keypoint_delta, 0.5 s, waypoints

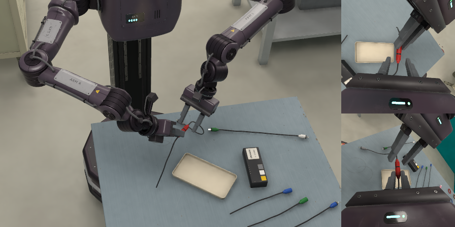R 66 1404 1164, 70 64 31, 70 -54 -46, 13. L 98 1401 1203, -34 90 -27, -82 -15 55, 42. Camera 1591, 2 75 66, 100 -3 0

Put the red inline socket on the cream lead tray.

R506505506514495479493511487 L541451522
